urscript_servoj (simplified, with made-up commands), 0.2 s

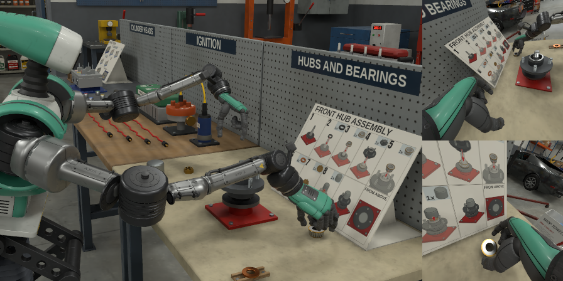R joints 85 35 -69 64 45 -60 77, 760 -241 31, 22 30 -93, 80 -60 0, 36, tips 15 12 124, 15 82 126, 6 43 74, -10 41 66, -22 39 60. L joints 86 38 -49 71 90 -80 -3, 638 165 158, -20 -27 -94, -81 59 1, 40, tips 15 -9 125, 15 -84 125, 6 -44 75, -10 -40 66, -22 -39 60. Torso joints 173. Base. Camera 259 -1251 572, 21 94 -28, 98 -21 1
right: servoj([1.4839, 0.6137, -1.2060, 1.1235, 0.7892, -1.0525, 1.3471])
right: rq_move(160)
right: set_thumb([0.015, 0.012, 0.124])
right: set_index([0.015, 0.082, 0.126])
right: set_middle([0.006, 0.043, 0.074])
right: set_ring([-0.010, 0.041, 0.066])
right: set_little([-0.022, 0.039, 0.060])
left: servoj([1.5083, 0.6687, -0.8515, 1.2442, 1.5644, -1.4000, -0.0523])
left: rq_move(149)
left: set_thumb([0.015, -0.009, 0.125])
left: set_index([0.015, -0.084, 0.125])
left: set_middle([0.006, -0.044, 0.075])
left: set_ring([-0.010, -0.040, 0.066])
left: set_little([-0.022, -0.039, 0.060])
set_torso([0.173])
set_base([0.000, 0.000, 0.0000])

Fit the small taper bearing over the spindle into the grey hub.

right: servoj([1.4687, 0.6093, -1.2072, 1.1151, 0.7793, -1.0361, 1.3525])
right: rq_move(197)
right: set_thumb([0.015, 0.022, 0.124])
right: set_index([0.015, 0.071, 0.126])
right: set_middle([0.006, 0.043, 0.073])
right: set_ring([-0.010, 0.041, 0.065])
right: set_little([-0.021, 0.039, 0.059])
left: set_thumb([0.015, -0.010, 0.124])
left: set_middle([0.006, -0.044, 0.074])
left: set_little([-0.021, -0.039, 0.060])
set_base([0.000, 0.000, 0.0001])
